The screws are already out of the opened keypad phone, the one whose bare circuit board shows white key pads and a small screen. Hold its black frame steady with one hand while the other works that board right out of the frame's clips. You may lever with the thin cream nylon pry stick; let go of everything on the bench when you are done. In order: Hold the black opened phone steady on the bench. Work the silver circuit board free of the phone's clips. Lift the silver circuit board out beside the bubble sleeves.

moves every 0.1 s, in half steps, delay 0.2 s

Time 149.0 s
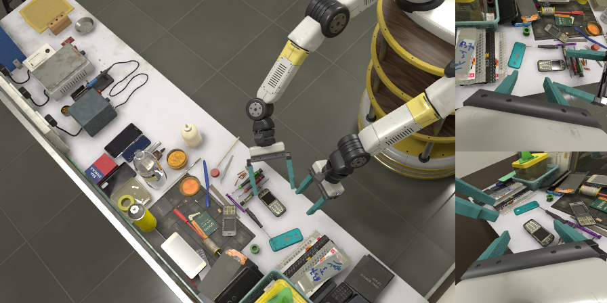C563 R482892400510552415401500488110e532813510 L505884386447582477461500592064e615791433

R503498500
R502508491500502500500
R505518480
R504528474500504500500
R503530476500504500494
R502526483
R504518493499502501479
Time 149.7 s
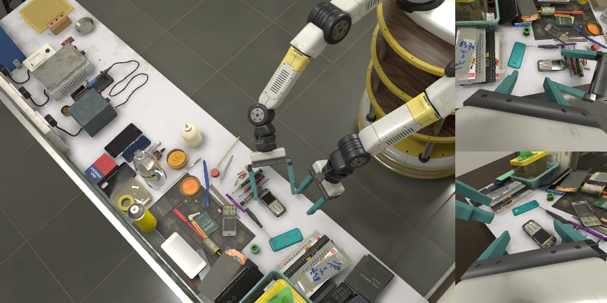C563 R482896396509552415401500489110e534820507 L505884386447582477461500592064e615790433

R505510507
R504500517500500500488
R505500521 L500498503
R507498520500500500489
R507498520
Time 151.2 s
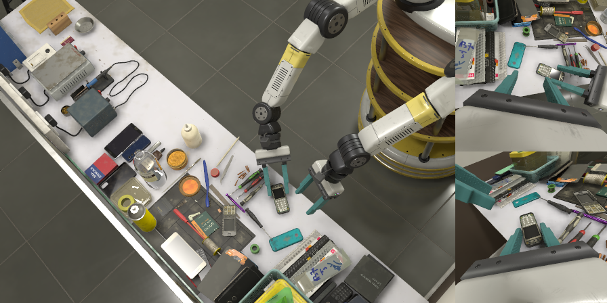C563 R485901401508552415400499491046e531815511 L505884386447582477461500592064e615791433

R501498501499500499460
R503500503500500500490
R503500503500500500490
R503500503500500500490
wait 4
R511500499500496500500 L502502504501500499500
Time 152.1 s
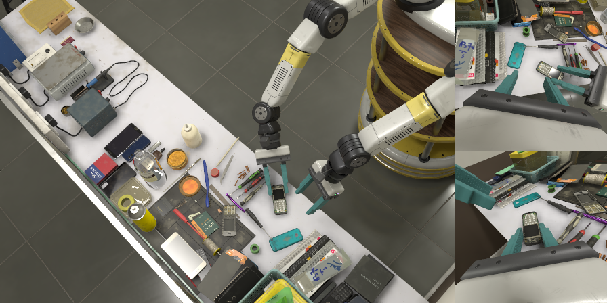C563 R485901401508551415400500490042e531815511 L505884386447582477461500592064e615791433

R522500496500490500500 L500508508503500494500
R535500491500486500500 L499510510502500491500
R542500490500482500500 L498512511504500490500
R546500488500478500500 L498514511504500487500
R548500486500478500500 L498518514505500486500
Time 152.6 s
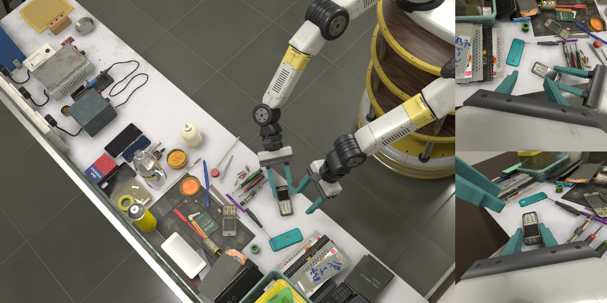C563 R490901400515551415402500483042e532817510 L504886388451585479461500592064e613792434

R548500486500478500500 L496518516505500486500
R545500489500480500500 L497518519504500484500
R539500493500484500500 L498518517504500484500
R529500494500488500500 L498518517505500486500
L499516513504498487500
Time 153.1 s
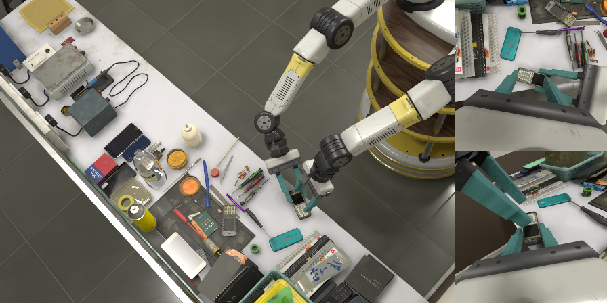C563 R501901396531551420407500464042e535823506 L503891392464592483461501592064e606800437

R509500502 L499512513502500489500
R506500503 L501510511502500491500
L500508508503500494500
hold
hold
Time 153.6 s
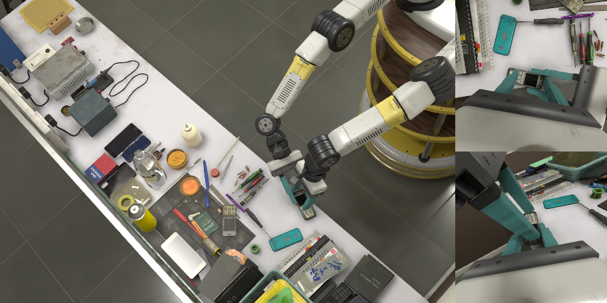C563 R504901395534551421408500460042e536824505 L502895394474596487461502592064e597808442

L504498501
hold
L503500503
R503502503 L500508508499500499500
R503506503 L499516513
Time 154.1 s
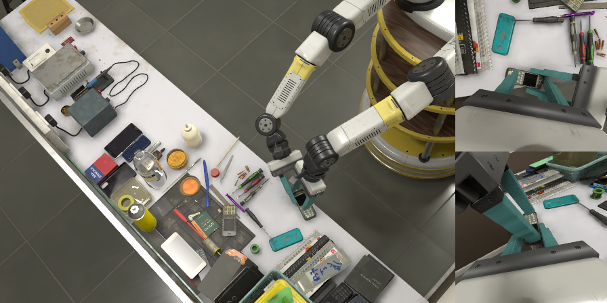C563 R504901395534551421408500460042e536824505 L502896395474596487461502592064e596810443

R503510503 L501518511
R503514503 L502518507
R503518503 L502518504
R503522503 L500514503
R503522503503500500500
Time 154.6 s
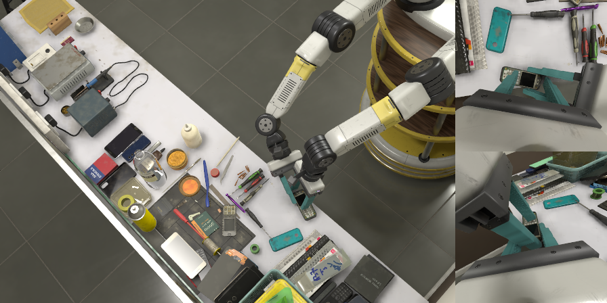C563 R504901395534551421408500460042e536825504 L501900397475596486461503592064e595812444

hold
hold
L503504503500500500477
hold
hold
hold
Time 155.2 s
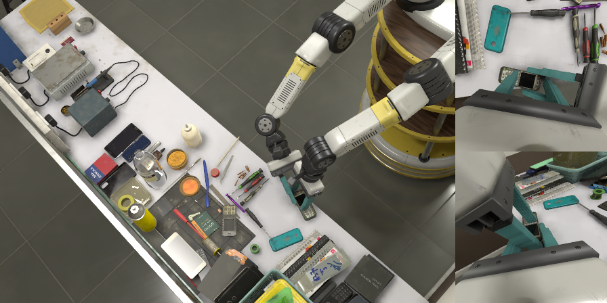C563 R504901395535550421408500460042e536827505 L501901397475596486460503592064e594814444

L503504506500502500500
hold
hold
hold
hold
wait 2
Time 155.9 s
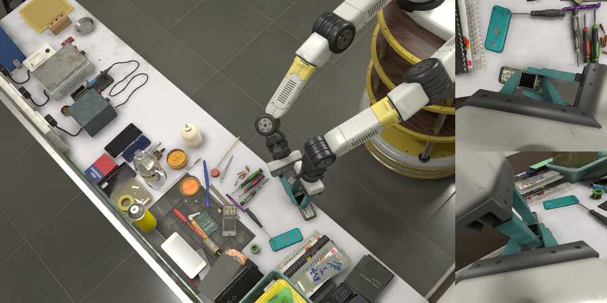C563 R503901395535550421408500460042e536827505 L501901397475596486460503592052e594814444

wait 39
R504522504
L504506504
hold
hold
hold
hold
L504502504497500497500
L504498504494500497500
L504494504493502496500
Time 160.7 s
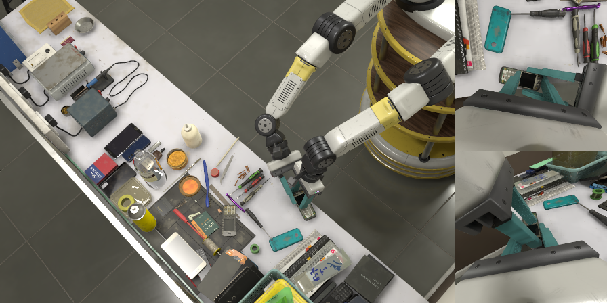C563 R503901395535550421408500460042e536828505 L501901396475596486461503592052e595814444

L504492504491502495500
L504492504
L504490504
L504488504
L504486504
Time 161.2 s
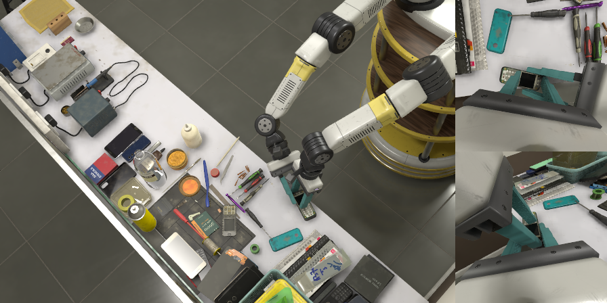C563 R503901395535550420408500460042e536827505 L501901396477595481461509591052e594811445

hold
hold
hold
hold
hold
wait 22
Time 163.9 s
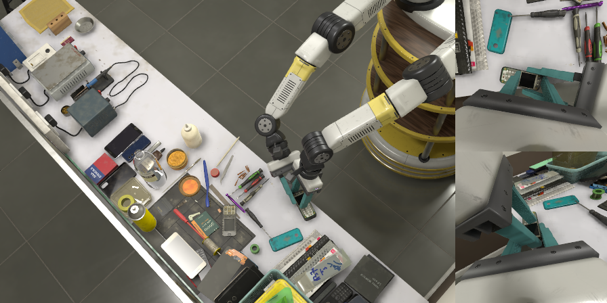C563 R503901395535550420408500460042e536827505 L501901396477595481461509592052e594811445

hold
L504490504502500504500
L504494504502500504510
L504496504504502504506
L504494504504502504500
L506490503507500504500
L506488503507500504495
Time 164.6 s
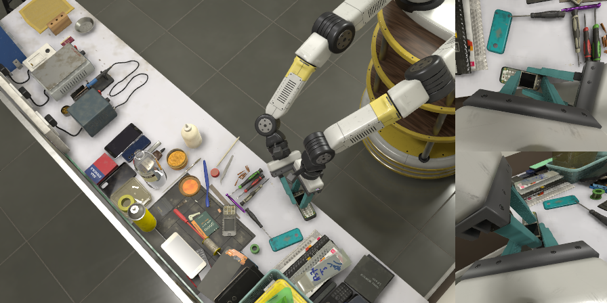C563 R503901395535550420408500460042e536827505 L501901396475595481461508592052e595810444

L506492500506502503500
L505496494504502504500
L504504496
L503506500
L503506500
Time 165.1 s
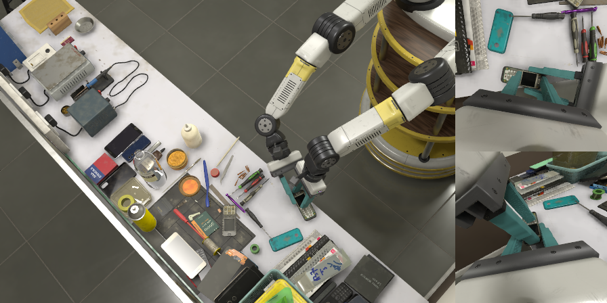C563 R503901395535550420408500460041e536828505 L502900395472595486461502592049e597810442

L505506494
L508504488499500499500
L511502483
L509502484496500499500
L508504488
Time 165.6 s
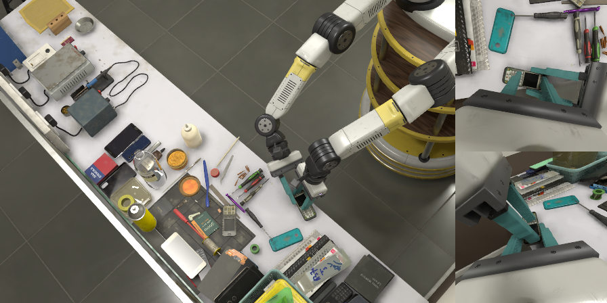C563 R503901395535550421408500460041e536828505 L502900394472595486461502592049e597812442

hold
L507506493
L503506500500500500500
L500506506503500500487
L500504508
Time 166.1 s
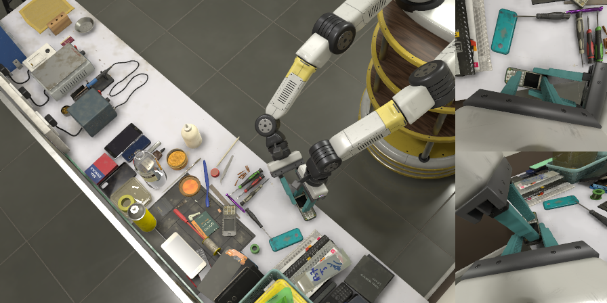C563 R503901395535550420408500460041e536828504 L503901393472595486461502592049e597813441

hold
hold
L502504504500500500500
R505522507 L503504500
hold
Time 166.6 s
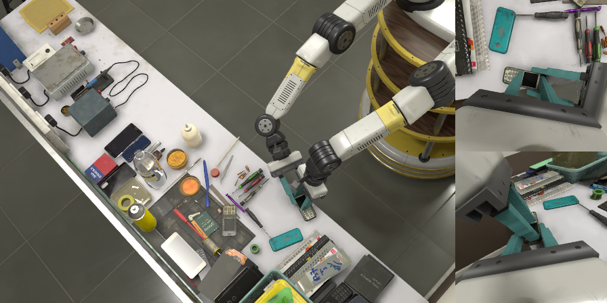C563 R503901395535550420408500460041e536828504 L502901394472595488461501592041e597813442

L503504503500500500494
L504502504
L503500506
L502496504
L501490501
L503486500
